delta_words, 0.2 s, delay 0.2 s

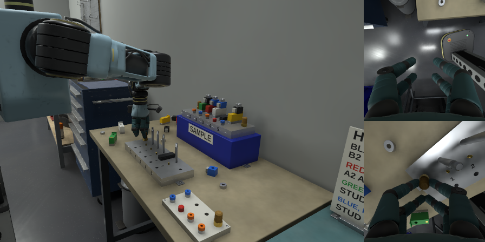R -165 377 1000, 0 100 0, -10 0 -100, 14, tips 18 -15 130, 19 15 130, -19 7 128, -19 -5 128. L -550 258 1122, 0 100 0, 46 0 -89, 32, tips 19 24 131, 19 -24 131, -19 -24 131, -19 24 131. Base. Camera 1288, 1 30 95, 100 -2 0

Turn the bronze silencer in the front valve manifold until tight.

R right 11 away 15 cw 64 close 14t500507497i500485495m500493497r500507496 L right 0 open 1t500500500i500500500m500500500r500500500 B500500500
